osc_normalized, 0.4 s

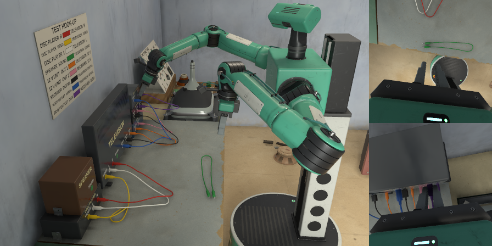R 771 -171 191, 47 0 -88, -1 -100 0, 12. L 355 369 274, 14 0 -99, 0 -100 0, 22. Base. Camera 357 1402 809, 11 -89 -44, -99 -11 -2

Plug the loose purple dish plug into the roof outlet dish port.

[-0.015, 0.001, 0.007, -0.007, 0.002, 0.008, 0.58, -0.003, 0.000, 0.001, 0.000, 0.000, 0.000, 0.61, 0.003, 0.000, 0.001]
